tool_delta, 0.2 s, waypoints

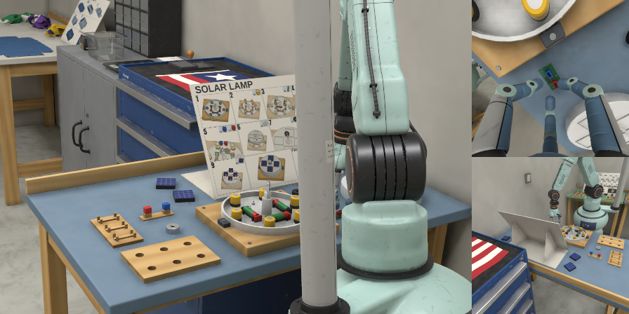R 274 610 1416, 0 100 -1, 48 1 88, 28, tips 0 -22 147, 19 11 147, -19 11 147. Base. Camera 655, 1 34 94, 100 -4 0

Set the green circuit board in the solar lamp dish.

R500500503500500500501t500500500i500500500m500500500 B500500500
